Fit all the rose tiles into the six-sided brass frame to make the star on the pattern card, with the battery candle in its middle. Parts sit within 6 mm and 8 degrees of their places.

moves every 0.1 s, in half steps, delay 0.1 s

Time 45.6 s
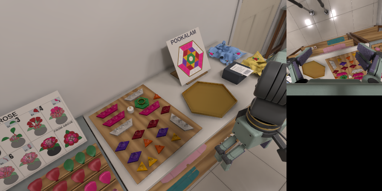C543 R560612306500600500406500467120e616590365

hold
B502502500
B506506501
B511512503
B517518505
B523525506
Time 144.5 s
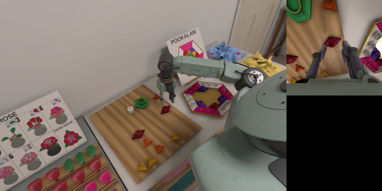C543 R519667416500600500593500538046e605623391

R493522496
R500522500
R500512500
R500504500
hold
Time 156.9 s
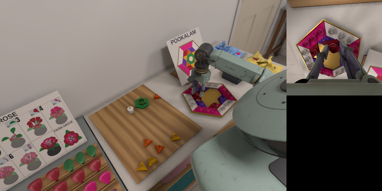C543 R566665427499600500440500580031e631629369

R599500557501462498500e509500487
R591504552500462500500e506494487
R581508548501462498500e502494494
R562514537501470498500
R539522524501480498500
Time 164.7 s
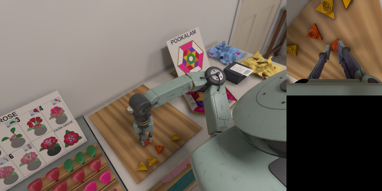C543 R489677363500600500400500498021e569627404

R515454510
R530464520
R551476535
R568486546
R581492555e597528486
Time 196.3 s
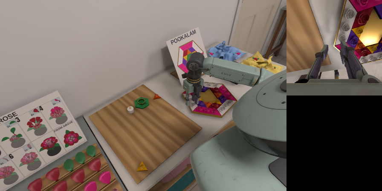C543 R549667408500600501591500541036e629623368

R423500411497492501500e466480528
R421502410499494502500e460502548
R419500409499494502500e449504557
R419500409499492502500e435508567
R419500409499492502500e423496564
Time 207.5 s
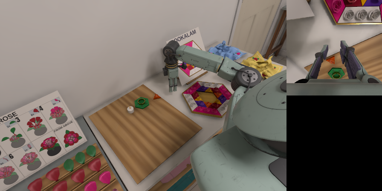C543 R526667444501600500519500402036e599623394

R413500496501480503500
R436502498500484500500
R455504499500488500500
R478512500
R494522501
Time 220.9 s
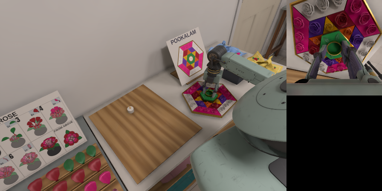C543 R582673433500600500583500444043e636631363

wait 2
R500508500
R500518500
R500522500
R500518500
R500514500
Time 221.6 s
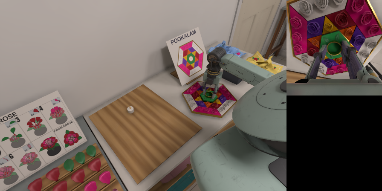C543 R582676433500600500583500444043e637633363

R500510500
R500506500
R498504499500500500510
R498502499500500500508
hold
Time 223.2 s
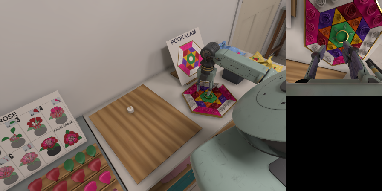C543 R571667431500600500582500443051e631626367

R391500486
R392500487499502502500
R392500487499502502500e442490553
R392500487499504502500
R391500486502504501500
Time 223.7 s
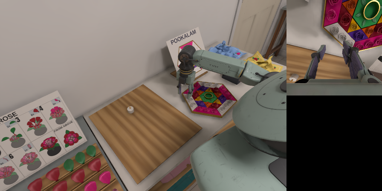C543 R543667428500600500581499441051e618621380

R392500487e430510557
R394500486500502500500e425518558
R395502487499504502500e423506547
R391500486e415492536
R394498489502502501500e414490531
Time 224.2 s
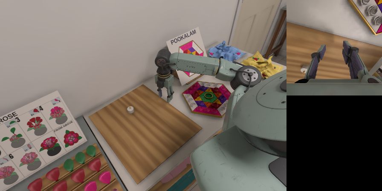C543 R518667425501600500579499439051e598621393

R392500487502502501500
R392500487502504501500
R395500487
R395500487499504502500
R401500489
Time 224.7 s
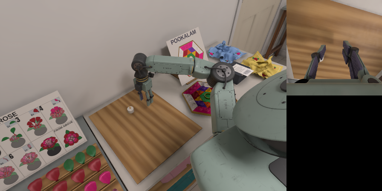C543 R487667421501600500577500436051e573619400

R412500491502502501500
R434500491502502501500
R456502494
R478512500
R493524500
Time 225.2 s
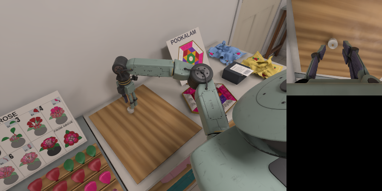C543 R467667418501600499576499435051e554619401

R500522500
R502512501
hold
hold
R500500500
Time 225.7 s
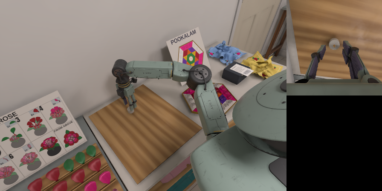C543 R466671418500600500576500435051e554621401

hold
R500502500
R500516500
R500530500
R500534500
R501526498500500500460
R501516498502500501460
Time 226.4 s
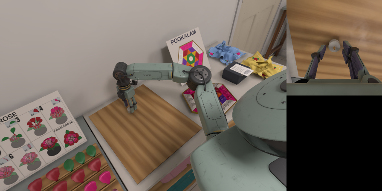C543 R466676418500600500576500435051e554623402

R500506500502500501460
R499502502500500500460
R500500500500500500461
hold
R500500500
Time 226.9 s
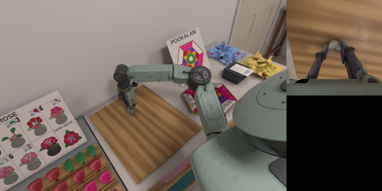C543 R466678418500600500576500435036e555623403

hold
hold
hold
R500490500
R500480500
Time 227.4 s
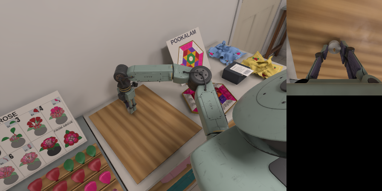C543 R466678418500600500576500435036e555623403

R500462500
R503454499
R518454502
R535464505
R562474508498498499500e554494498
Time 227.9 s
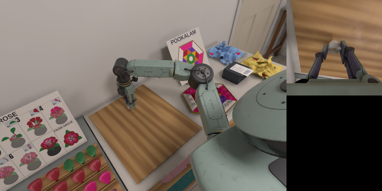C543 R468668418500600501576501435036e555619401

R581484509498496499500
R598492513
R605498513498498499500
R608500513498496499500
R608502513
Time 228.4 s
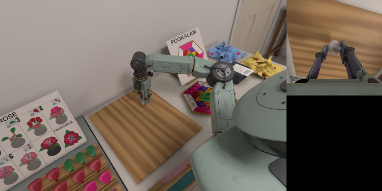C543 R488665421499600500577501436036e575618399

R609500514
R605500513498496499500e586514474
R606500514e583516470
R606500514501496498500e581518466
R606500514
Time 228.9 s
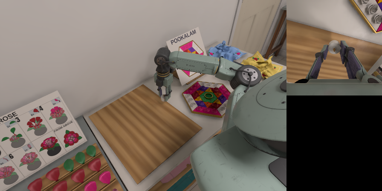C543 R519665425499600500579501439036e599620392

R608500513498498499500
R608500513498496499500
R608502513
R606500514
R606500514498498499500
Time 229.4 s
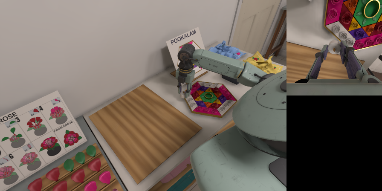C543 R544665428499600500581501441036e619625381

R605500513498496499500
R608502513501496498500
R599502511501496498500e538498448
R587504511e528488451
R566506509
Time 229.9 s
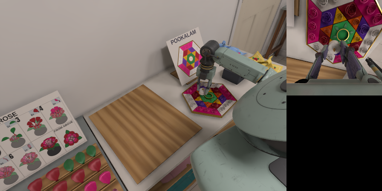C543 R574665431500600500583500444036e632628368

R544512506500498500500
R522520503
R508526503
R500522500
R500512500
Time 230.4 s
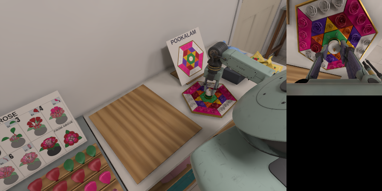C543 R582670433500600500583500444036e635630363

R500504500
hold
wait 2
R500504500
R500508500
R500510500
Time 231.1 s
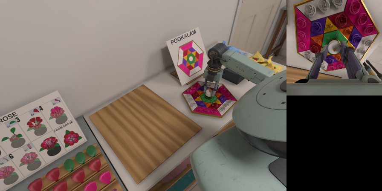C543 R582671433500600500583500444036e636631363

R500512500
R500514500
R500516500
R500512500
R500508500500500500510
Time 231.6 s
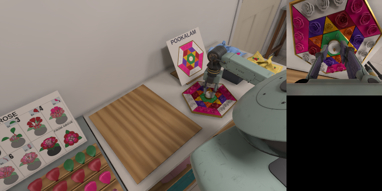C543 R582674433500600500583500444036e636632363

R500504500500500500508
hold
hold
hold
hold
R500476500
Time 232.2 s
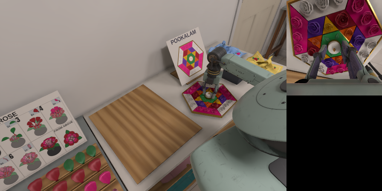C543 R582676433500600500583500444044e637633363

R500450500500500500536
R502422497
R507410490
R517406478
R527408467
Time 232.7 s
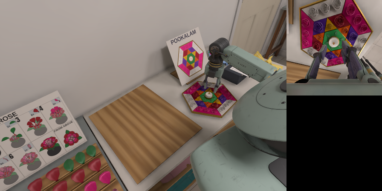C543 R583661432500600500583500444044e634626362

R535416456e506474466
R539426449e514490466
R535448456e513496470
R528468466e510496475
R514486483
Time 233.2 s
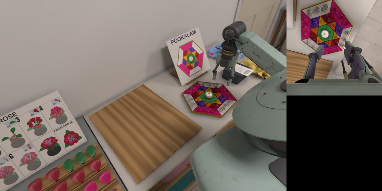C543 R591641421499600501583501444066e636620354

R504496493
hold
hold
hold
hold
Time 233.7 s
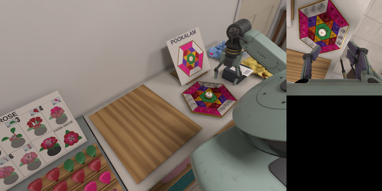C543 R593639419500600500583500444080e637620352

hold
hold
hold
hold
hold
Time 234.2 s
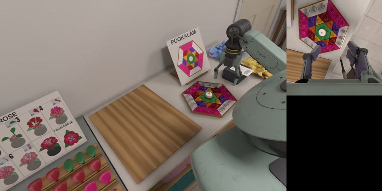C543 R593639419500600500583500444080e637620352

done
